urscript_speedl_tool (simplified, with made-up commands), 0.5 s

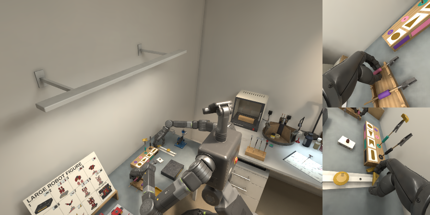R -11 1171 1405, -2 100 -1, -88 -2 -47, 53, tips 15 12 124, 23 80 125, 6 81 125, -10 40 66, -22 39 60. L -180 1174 1027, -14 99 1, 82 12 -57, 17, tips 15 -31 125, 24 -63 126, 7 -63 126, -10 -40 66, -21 -39 60. Base. Camera 1961, 0 48 87, 100 0 0

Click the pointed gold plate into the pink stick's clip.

right: speedl(in_tool([-0.001, -0.001, 0.001, 0.00, 0.00, 0.00]), a=5)
right: rq_move(150)
right: set_thumb([0.000, 0.010, 0.000])
right: set_index([0.000, -0.016, 0.000])
right: set_middle([0.000, -0.015, 0.000])
right: set_ring([0.000, 0.000, 0.000])
right: set_little([0.000, 0.000, 0.000])
left: speedl(in_tool([0.000, 0.000, 0.000, 0.00, 0.00, 0.00]), a=5)
left: rq_move(255)
left: set_thumb([0.000, -0.019, -0.003])
left: set_index([-0.001, 0.013, -0.002])
left: set_middle([0.000, 0.016, -0.001])
left: set_ring([0.000, 0.000, 0.000])
left: set_little([0.000, 0.000, 0.000])
set_base([0.000, 0.000, 0.000])
